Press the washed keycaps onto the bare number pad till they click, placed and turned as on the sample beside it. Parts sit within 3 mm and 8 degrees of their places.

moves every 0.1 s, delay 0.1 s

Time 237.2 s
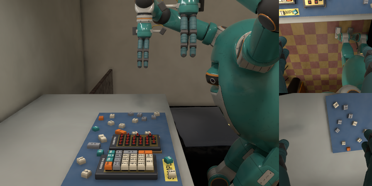C514 R505530500500600500489500401126t500425646i512574647m488574647e527483570 L534512432499600500512500599126t500575645i512426647m488426647e570488376

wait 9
R500500502 Lt500499500i500501500m500501500
R503500509 L500502500t500491500i500509500m500509500
R506500520 L500504500t500488500i500512500m500512500
R510500532 L500505500t500489500i500511500m500511500
R513500541 L500504501t500492500i500511500m500511500
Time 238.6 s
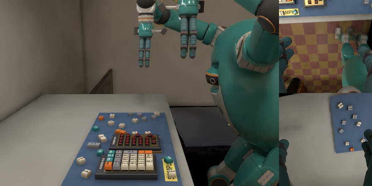C514 R507530506500600500489500401126t500425646i512574647m488574647e527483575 L534513432499600500512500599112t500565646i512436647m488436647e569489375

R514500546e512499546 L500504501t500494500i500511500m500511500
R515500548 L500504500t500494500i500511500m500511500
R515500549 L500505500t500494500i500511500m500511500
R515500549 L500505500t500493500i500511496m500511496
R514500546 L500504500t500492499i500511491m500511491
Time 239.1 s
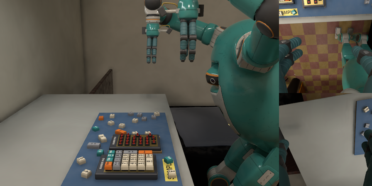C514 R515530532500600499489499401126t500425646i512574647m488574647e534484600 L534515432499600500512500599085t500555646i512453647m488453647e569491375

R514500543e526500537 L500504500t500492499i500513485m500513485
R511500534 L500505500t500491497i500512488m500512488
R508500524 L501505500t500491493i500511493m500511493
R504500513 Lt500491489i500510497m500510497
Lt500488487i500506499m500506499
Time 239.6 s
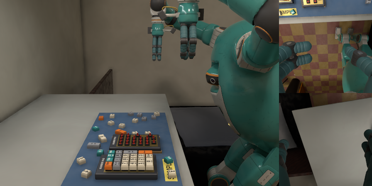C514 R521530551500600500489500401126t500425646i512574647m488574647e547485619 L535518432500600500512500599051t500541641i512472631m488472631e568494374

Lt500490491i500506500m500506500
Lt500492495i500505500m500505500
Lt500494499i500505500m500505500
Lt500495500
L498500500t500492500
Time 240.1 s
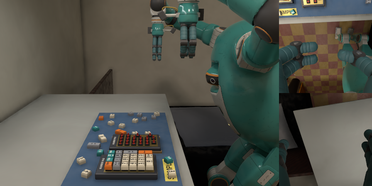C514 R521530551500600500489500401126t500425646i512574647m488574647e547485619 L535518432500600500512500599029t500527630i512481631m488481631e568494374

L496501500501500500500t500495499i500502499m500502499
L494502500502500499500t500499500i500500499m500500499
L492503500503499499500t500499499i500502499m500502499
L489503500504499500500t500494497i500505498m500505498e496507499
L486504501504499500500t500499499i500500501m500500501e493507500
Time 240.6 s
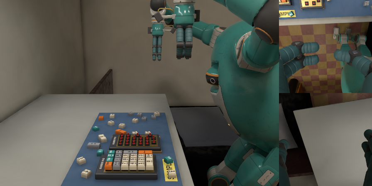C514 R521530551500600500489500401126t500425646i512574647m488574647e547485619 L531519432501600504511496599021t500521629i512483630m488483630e568494374

L484506501505499499500t500499501i500498501m500498501e492507501
L481507501506499499500t500501502e494507500
L479509500506499499500e492508501
L477510500505499499500e491508501
L475512500505499499500e490507502
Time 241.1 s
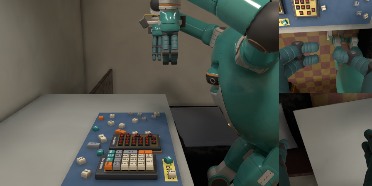C514 R521530551500600500489500401126t500425646i512574647m488574647e547485619 L521522433503599514509486599020t500520629i512482630m488482630e564498374

L473514500505499499500e489508502
L472516500505499499500e488507503
L471517500504499500500e487507504
L471519500503499500500e487508504
L471521499502499500500e487505505
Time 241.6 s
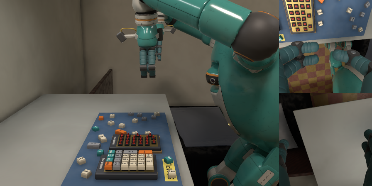C514 R521530551500600500489500401126t500425646i512574647m488574647e547485619 L506531433505597523507477597020t500520629i512482630m488482630e558502376

L471523498501499500500e487502506
L472523498e487501507
L473524497499500501500e487502507
L474524495498500501500e486502507
L475523494496500501500e486500507
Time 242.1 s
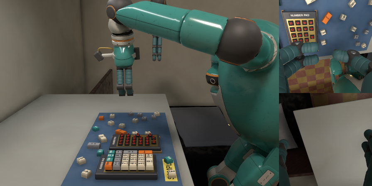C514 R521530551500600500489500401126t500425646i512574647m488574647e547485619 L490543432505597523506476597020t500520629i512482630m488482630e550505379

L477523493495501501500e487497508
L479522492495501501500e488497507
L480518491495501502500e488496508
L482519490494502502500e490498507
L484514489494502502500e492495506
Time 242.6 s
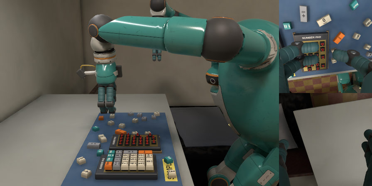C514 R521530551500600500489500401126t500425646i512574647m488574647e547485619 L478555427504599515508485599020t500520629i512482630m488482630e542504384

L486514490494501502500e492496506
L487511490494501502500e494496505
L489508490495501501500e493495506
L491507491496501501500e494496505
L492506492496501501500e497497503
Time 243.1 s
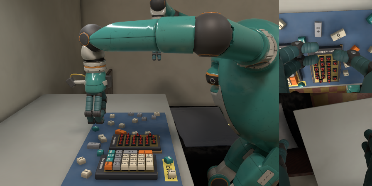C514 R521530551500600500489500401126t500425646i512574647m488574647e547485619 L471561421501600504511495599020t500520629i512482630m488482630e538502388

L495504493496501501500e496498503
L497502496e499498501
hold
L499500500
hold
L500500500
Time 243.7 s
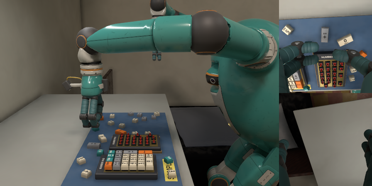C514 R521530551500600500489500401126t500425646i512574647m488574647e547485619 L468563419500600500512500599020t500520629i512482630m488482630e537501389

hold
L500503499
L498513499
L496522499499500500500
L496526500
L498523500
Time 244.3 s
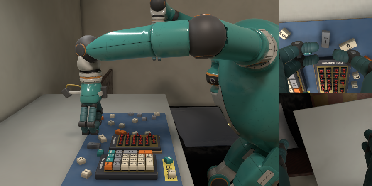C514 R521530551500600500489500401126t500425646i512574647m488574647e547485619 L467570418500600499512501599020t500520629i512482630m488482630e536503390

L500513499
L500504500500501501500
hold
hold
L499506500
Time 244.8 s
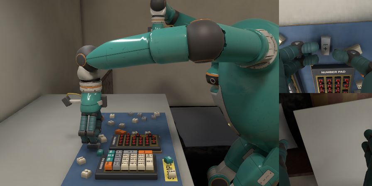C514 R521530551500600500489500401126t500425646i512574647m488574647e547485619 L467575418500600499512501599020t500520629i512482630m488482630e535505390

L499512500500501500500
L500512500
L500507500t500495500i500504500m500504500
L500503501t500494500i500505500m500505500
hold
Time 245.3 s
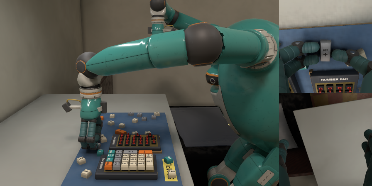C514 R521530551500600500489500401126t500425646i512574647m488574647e547485619 L467579419500600499513501599016t500517630i512484630m488484630e534507390

L500500500t500496500i500505500m500505500
Lt500501500i500501500m500501500
Lt500499498i500502499m500502499
L500500500t500498497i500502498m500502498
L500495500t500496498i500503499m500503499
L500488500500498500500
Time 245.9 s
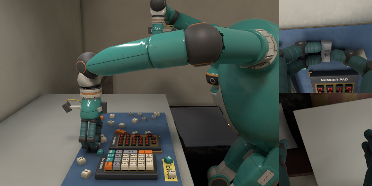C514 R521530551500600500489500401126t500425646i512574647m488574647e547485619 L467579419500600499513501599012t500516629i512487630m488487630e534507390

L503482501500491500500
L507479502500481500500
L510479504500469500500i500503498m500503498
L513482505500460500500
L515487505500455500500e510489494
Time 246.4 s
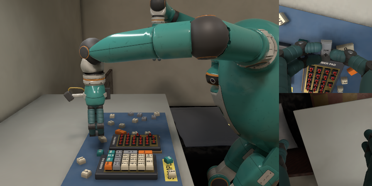C514 R521530551500600500489500401126t500425646i512574647m488574647e547485619 L470569420500600500477500597011t500515630i512487631m488487631e537503389

Re501498500 L517493505500452500500e511490494
L517496506500450501500e510492494
L517499505500451500500
L515496505500451501500
L517501505500451500500
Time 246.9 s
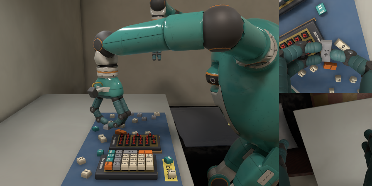C514 R521530551500600500489500401126t500425646i512574647m488574647e547484619 L479565423499600500409500542011t500515630i512487630m488487630e542499385

L516500505500451500500
L516500506500451500500
L516500505500451500500
L517500505500450500500
L517501505500451500500e509495496
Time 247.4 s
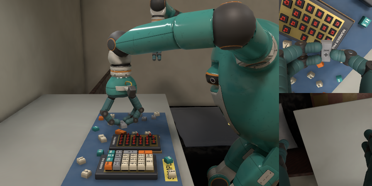C514 R521530551500600500489500401126t500425646i512574647m488574647e547484619 L488566426500600500412499452011t500515630i512487630m488487630e547497382

L516503505500451500500e508494497
L516505505500453500500
L515506505500457500500
L512505504500465500500
L508503503500475500500
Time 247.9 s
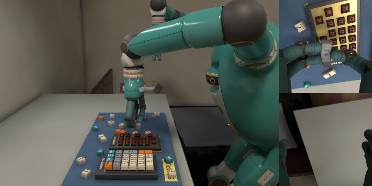C514 R521530551500600500489500401126t500425646i512574647m488574647e547484619 L497568428500600499480499402011t500515630i512487630m488487630e551496380

L504502501500487500500
hold
L500500500500499500500
hold
hold
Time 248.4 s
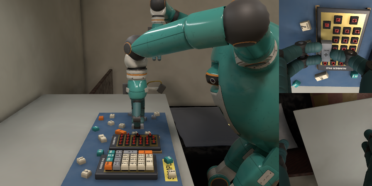C514 R521530551500600500489500401126t500425646i512574647m488574647e547484619 L499569429500600500498500400011t500515630i512487630m488487630e552496380

L500504500500500500500
L499508500500499500500t500497498i500502499m500502499
L500509500
L500507500
L500507500
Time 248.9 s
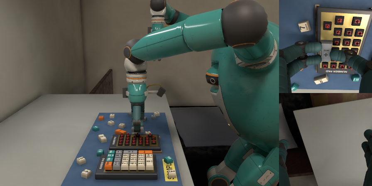C514 R521530551500600500489500401126t500425646i512574647m488574647e547484619 L499572429500600499498499400012t500515630i512487631m488487631e552496380

L500507500t500498499i500501499m500501499
Lt500499500i500501500m500501500
Lt500501500i500499500m500499500
Lt500502500i500498500m500497500
Lt500504500i500496500m500496500
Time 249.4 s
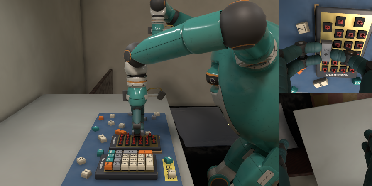C514 R521530551500600500489500401126t500425646i512574647m488574647e547484619 L499574429500600499498499400013t500516630i512486631m488486631e551497380

Li500496500m500496500
hold
Li500498500
L500499500501499500500
L500496501504499500500
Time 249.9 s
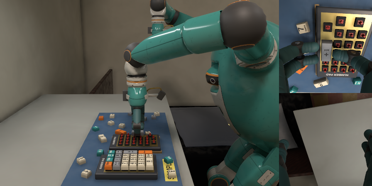C514 R521530551500600500489500401126t500425646i512574647m488574647e547484619 L499574429500600500499500400020t500520630i512482631m488482631e551497380

L500492504508500500500
L500492514513500500500
L500494522517500500500
L500496520519500500500
L500497514519500500500
